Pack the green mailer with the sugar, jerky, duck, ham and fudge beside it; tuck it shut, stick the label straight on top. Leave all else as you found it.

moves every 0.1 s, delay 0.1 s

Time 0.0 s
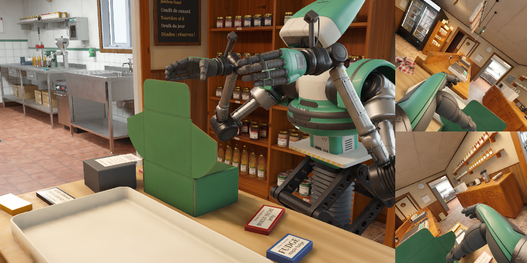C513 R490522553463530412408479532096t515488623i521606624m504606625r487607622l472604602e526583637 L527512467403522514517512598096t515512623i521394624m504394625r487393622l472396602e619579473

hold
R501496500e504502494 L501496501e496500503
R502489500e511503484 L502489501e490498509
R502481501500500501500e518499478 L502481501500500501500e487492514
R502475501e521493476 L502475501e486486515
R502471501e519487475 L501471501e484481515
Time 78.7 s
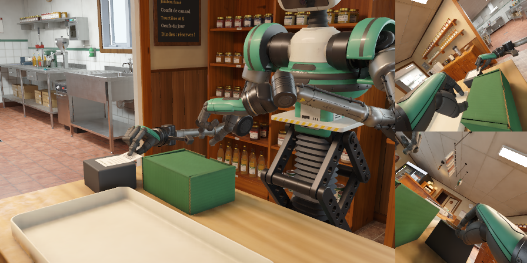C513 R451579525458551425475414456000t515542624i516553625m507544572r490540564l479539558e539576626 L505554477458588520580547462006t515469625i516438625m506457575r490460566l479461560e622543476

Rm500500497r500500497l501501497
Rm500500497
R500495500m500500497r500500497l500500498
R501485501m500500497r500500497l500500498
R502475501499500499500
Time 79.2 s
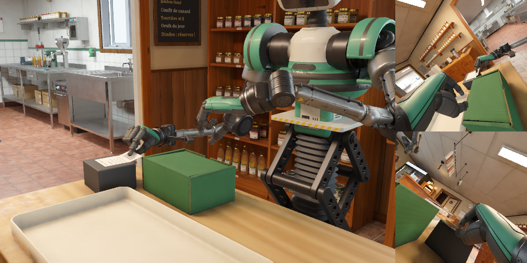C513 R450578525458551425475414456000t516542624i518553625m507544568r491540560l479540554e538575627 L505554477458588520579547461006t515469625i515438625m506457575r491460566l479461560e622543476

R504470501496502495500m500500497r499501498l500501498e481489526
R504466500493505491500
R506461498488508486500e453463544
R511461497485509482500m500501498r500501499l500501499e454460535
R524467492487509482500e473474516
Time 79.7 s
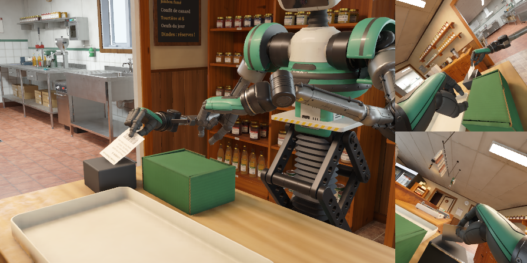C513 R453560524459547421459414470000t515543623i518552625m507544564r490541558l479541552e520562645 L505554477458588520579547461006t515469625i515438625m506457575r491460566l479461560e622543476

R538474484490508485500e492495498
R549484478494505492500t502511496r500501499
R554495475
R555499475500500500500e518520479
R555500475e523521476 L497501501
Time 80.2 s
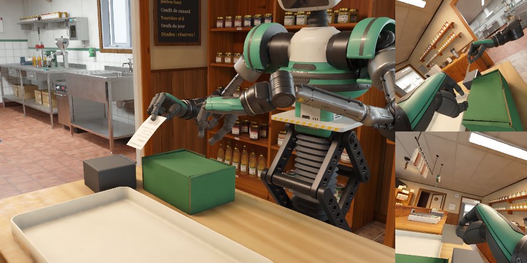C513 R476551515460544419442420485000t516543623i518552625m507545563r490542556l478541551e522565639 L506554477458588520579547461006t515469625i515438625m506457575r491460566l479461560e622543476

R555503475499499501500 L489505506
R551510477497499503500 L479510512
R535526485494500507500 L471515516
R520538493493500509500 L467516518
R509535497497499505500 L466516518
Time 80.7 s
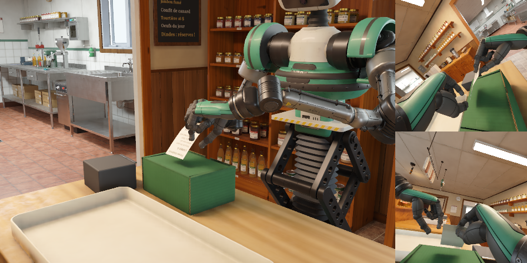C513 R499558504457537417448416490000t516543623i518552625m507545563r490542556l478541551e536574631 L496559482458588521579547461006t515469625i515438625m506457575r491460566l479461560e612545480

R502524499502499498500 L468516518
R499515500505500494500 L472514516
R500510500505500494500 L479510512
R501505500503500496500 L489505506
hold
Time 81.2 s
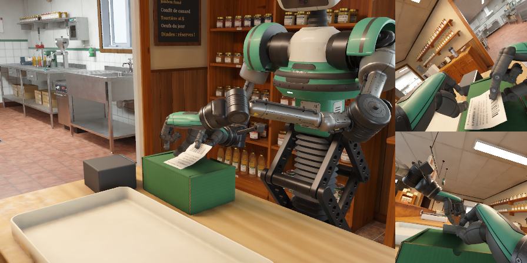C513 R500568504460542419444418486000t516543623i518552625m507545563r490542556l478541551e539575631 L482566490458588521580547461006t515469625i515438625m506457575r491460566l479461560e600545486

L500499500
hold
Rt503511496r500501499
hold
R499499501
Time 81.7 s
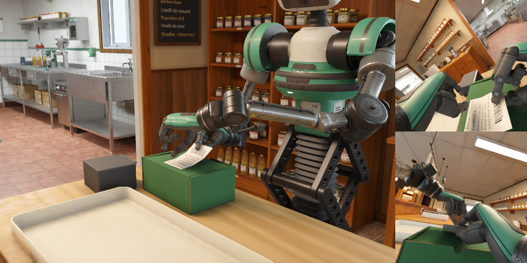C513 R500569504460542419443419486000t516543624i518552625m507545563r490543556l478541551e539575631 L482566490458588521580547461006t515469625i515438625m506457575r491460566l479461560e600545486

hold
hold
L501501500
L506506500500499501500
L510511501500498501500
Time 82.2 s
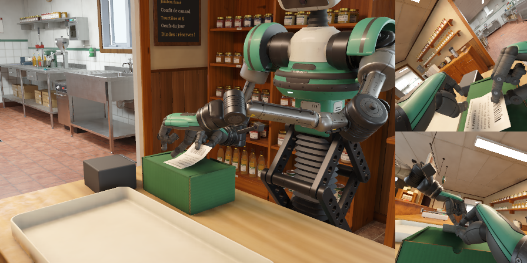C513 R500569504460542419443419486000t516543624i518552625m507545563r490543556l478541551e538575631 L482566490458588520580547462006t515469625i515438625m506457575r491460566l479461560e602546486

R500500500 L508513500500498500500
L503512500
L500510500
L500509501
L500508501t500504501
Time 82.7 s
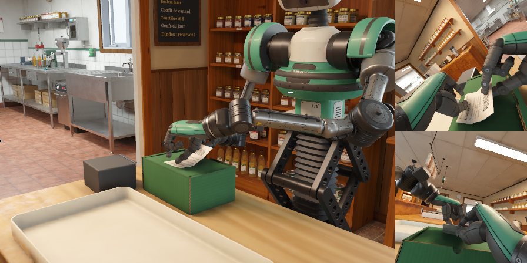C513 R500569504460542419444419486000t516542624i518552625m507545563r490543556l478541551e538575631 L485571490457588519580547463003t515465624i515438625m506457575r491460566l479461560e605549486

hold
Lt500507502
Lt500509502
Rt503508497i501490496 Lt499510502
Rt501503499i500496499 Lt499511502
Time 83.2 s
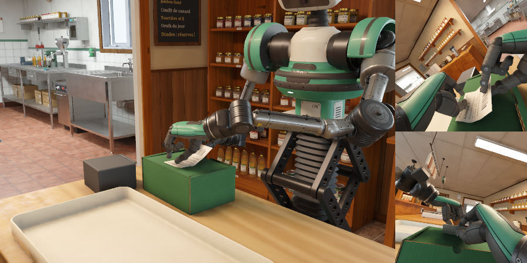C513 R500569504460542419444419486000t516542624i518553625m507545563r490543556l478541551e538575631 L485571490457588519580547463002t515464623i515438625m506457575r491460566l479461560e605549486

R499499500t500499500i500501500 Lt499511502
Rt500499500i500501500 L499507500t499512503
Rt500498500i500502500 Lt500513503
Rt500498500i500503500 Lt499513503
Rt500494500i499506500m500500502r500499501l500499501 Lt499514503
Rt500492500m500499506r500499502l501498503 Lt499515503
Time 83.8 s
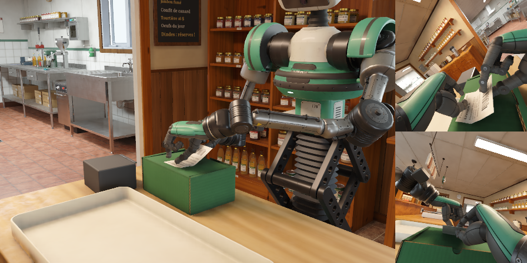C513 R500568504460542419444419486000t516539624i518555626m507545563r490543556l478541551e538575631 L484571490457588519580548463003t516465623i515438625m506457575r491460566l479461560e604549486

Rt500491500i498505500m500498507r500498506l500498505
Rt500493500m500499507r500499504 Lt499516503
Rm500500502r500497504
Ri499500500m500500502r500498503l501500502 Lt499517503
R500498500t501499501i499500500m500500502r500499503
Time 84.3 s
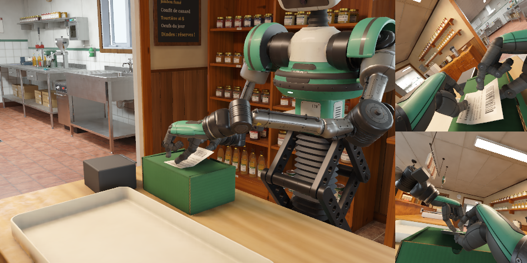C513 R500568504460542419444419486008t514529624i516561625m507543571r490540562l478539556e538575631 L484571490456588520580548463004t516466624i515438625m506457575r491460566l479461560e604549486

Rt501500501r500500502l501500502 Lt498518503
R500497500t502501501m500500502l500500502
R501498501t502502500m499500502r500501502 Lt498518502
R501498501t502502500l500500502 Lt498519502
R501498501t502503500
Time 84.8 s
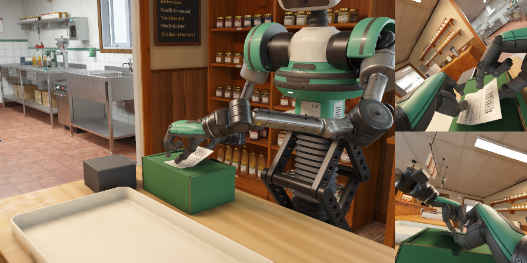C513 R500567505460542419444419486008t514529625i515561626m506543574r490540565l479539559e538575631 L484571490456588520580548463004t516467624i515438625m506457575r491460566l479461560e604549486

R501498501 Lt498519502
R501499501t502503499 Lt498520502
R501500501t501502499
Rt499501500
Lt498520503
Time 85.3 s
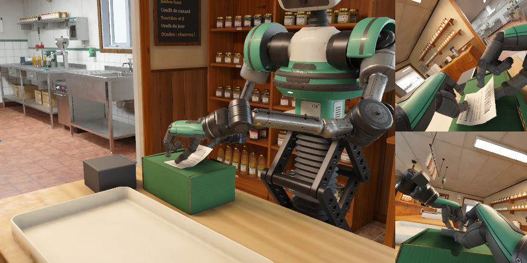C513 R501567505460542419444419486004t516533624i515561626m506543574r490540566l479539560e539575632 L484571490456588520580548463005t515467624i515438625m506457575r491460566l479461560e604549486

hold
R500500500 Lt498521503
Lt498521502
hold
hold
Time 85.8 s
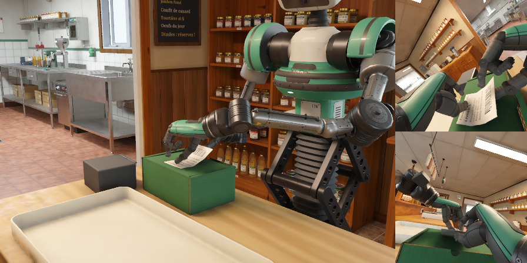C513 R501567506460542419444419486005t515533625i515561626m506543574r490540566l479539560e539575632 L484571490456588520580548463005t515468624i515438625m506457575r491460566l479461560e604549486

hold
R499500498 Lt499522502
R499501497
hold
hold
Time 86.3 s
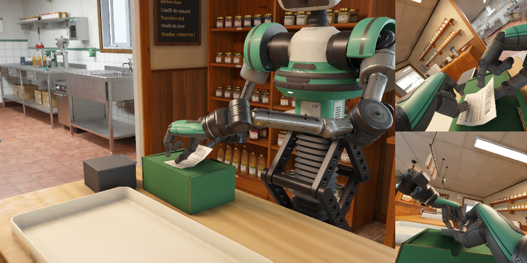C513 R501567505460542419444419486005t515533625i515561626m506543574r490540566l479539560e539575632 L484571490456588520580548463006t515468624i515438625m506457575r491460566l479461560e604549486

hold
R505498504t500495500i500505500e498499506 L502509499
R509495510 L502508499
R511494513
R509493514
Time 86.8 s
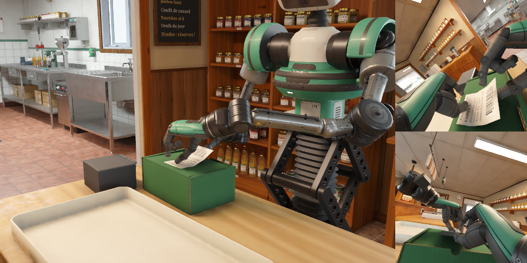C513 R503566508460542419444419486010t515529625i516565625m506543574r490540566l479539560e539575635 L484570490456588520580548463007t515469624i515438625m506457575r491460566l479461560e604549486

R502492520
R493490526 L501508499t499520502
R483489533501500500500 L501502499t499519502
R474489537502499500500 L504496502e505496494
R466490536503498501500 L514496510t499516501
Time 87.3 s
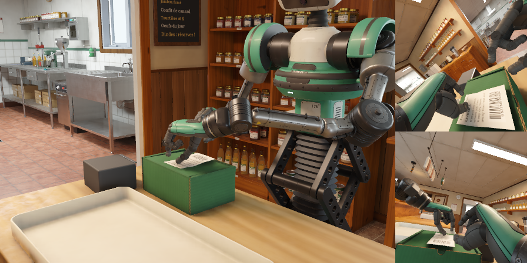C513 R500561521460543419444419485012t515528625i516566625m506543574r490540566l479539560e535568651 L484570490457588520580547463012t514474625i515438625m506457575r491460566l479461560e605548485

R462492532504498501500 L523501518t500509500
R460494530505498501500 L520510516t501502500
R461495529506498501500 L511517509t503499500
R466496524505498501500 L504517504t505499501
R473498517504498501500 L500515503t508500501
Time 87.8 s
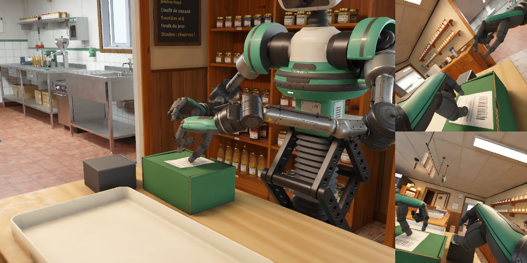C513 R482557537463549421446419475012t515528625i516566625m506543574r490540566l479539560e523550666 L492570495456588518580548463014t509476624i515438625m506457575r491460566l479461560e613550483

R483500509 Lt509501501
L498511504t509502501
L500503504t509503501
L503495506
L513494512
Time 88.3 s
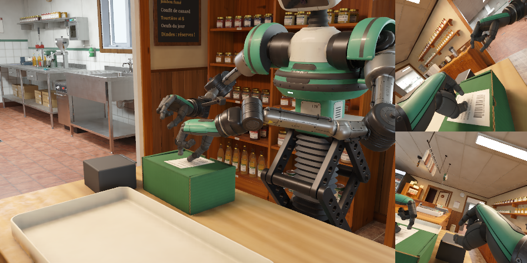C513 R476557541464551422447420472012t515528625i516566625m506543574r490540566l479539560e522547668 L492571496457588519580547463007t518470624i515438625m506457575r491460566l479461560e613550483

L522497519t499500501
L519508516t496497500
L510515508
R500500500 L503513502t497497499
L500511501t498502500
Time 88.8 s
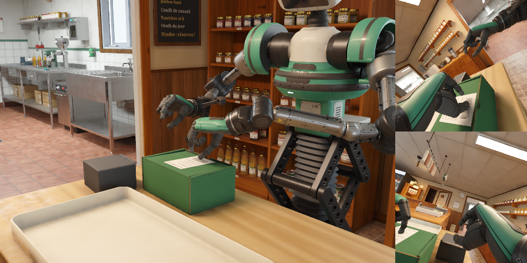C513 R477556541464551422447420473012t515528625i516566625m506543574r490540566l479539560e522547668 L499572502456588519580548463003t516465624i515438625m506457575r491460566l479461560e621553483

hold
L497506500t498508502
L497498499t498510503
L495489497t498512503
L484485487t498512503
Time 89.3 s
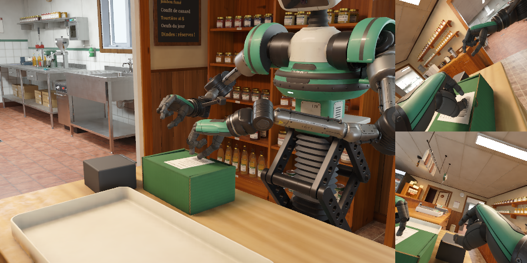C513 R476557541464551422447420473012t515528625i516566625m506543574r490540566l479539560e522547668 L499572502457588519580547463003t515465624i515438625m506457575r491460566l479461560e620552483

L473486477t500504501
L467493473t501498500
L468501474t501495499
L478510482
L490516491
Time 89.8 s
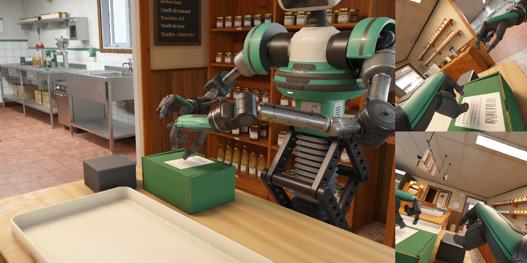C513 R476557541464551422447420473012t515528625i516566625m506543574r490540566l479539560e522547668 L485568491457588520580547463008t515470625i515438625m506457575r491460566l479461560e605548485

L498512497
L500508499
Lt499505501
L499505500t499507502
Lt498508502
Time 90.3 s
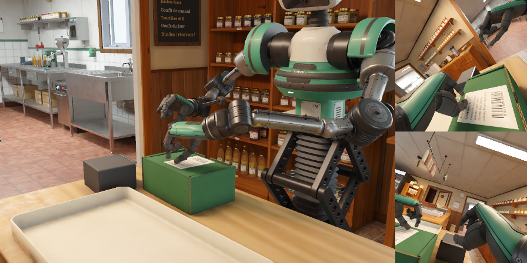C513 R477556541464551422447420473012t515528625i516566625m506543574r490540566l479539560e522547668 L484571489457588520580547463002t516464623i515438625m506457575r491460566l479461560e604548486

Lt498509502
Lt497509502
Lt497510502
L500497500t497517502i500494500
L500483500t496521502i499493500
L510471497500498500500t497520501e512491487
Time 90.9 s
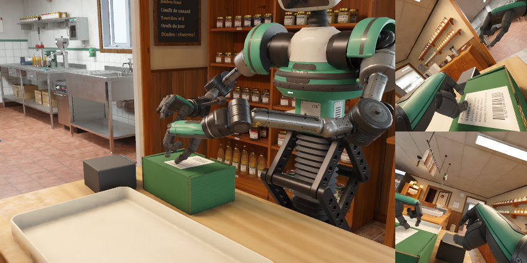C513 R476557541464551422447420473012t515528625i516566625m506543574r490540566l479539560e522547668 L484569489457588520580547463017t514477625i515434625m506457575r491460566l479461560e604547485

L528469492501494500500t500505500e531493480
L544477487502491499500t502494499i500499500
L553486485503490499500t502491500
L555492484504489499500
L555494483504489499500t501497500
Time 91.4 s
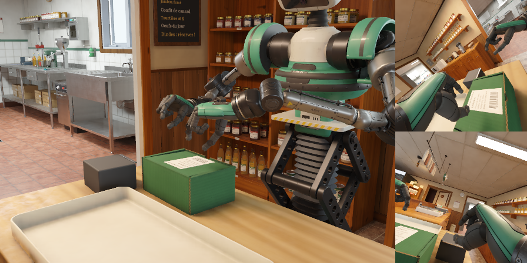C513 R476557541464551422447420473012t515528625i516566625m506543574r490540566l479539560e522547668 L505558483455588516585548477018t515477625i515431625m506457575r491460566l479461560e628546477

L555495484503489499500
L555495484503489499500
L550495486503491499500
L540496489503493499500
L526497492502495499500
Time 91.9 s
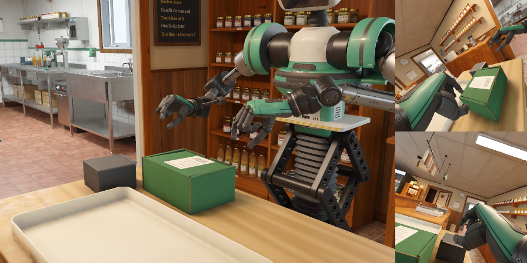C513 R476557541464551422447420473012t515528625i516566625m506543574r490540566l479539560e522547668 L531555475453588512588548495017t515476625i515431625m506457575r491460566l479461560e657537476

L511499496
L502500499
hold
hold
hold
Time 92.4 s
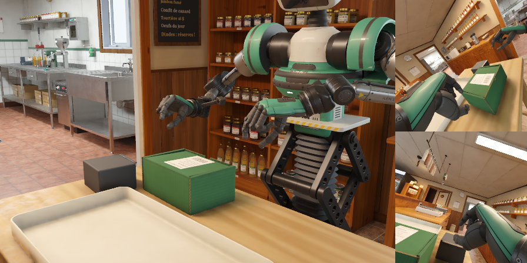C513 R476557541464551422447420473012t515528625i516566625m506543574r490540566l479539560e522547668 L534555474454588512588547497017t515476625i515431625m506457575r491460566l479461560e660534476

hold
hold
hold
hold
hold
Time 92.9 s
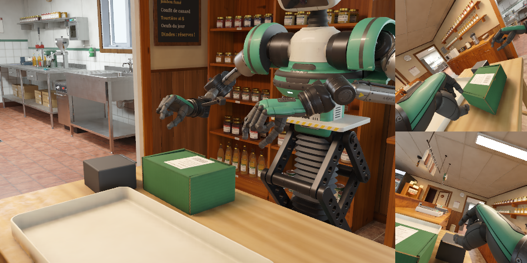C513 R476557541464551422447420473012t515528625i516566625m506543574r490540566l479539560e522547668 L534555474454588512588547497017t515476625i515431625m506457575r491460566l479461560e660534476

hold
hold
hold
hold
hold
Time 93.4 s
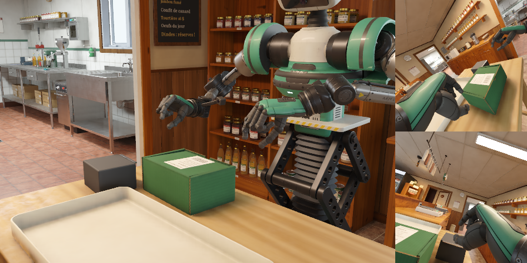C513 R476557541464551422447420473012t515528625i516566625m506543574r490540566l479539560e522547668 L534555474454588512588547497017t515476625i515431625m506457575r491460566l479461560e660534476

done
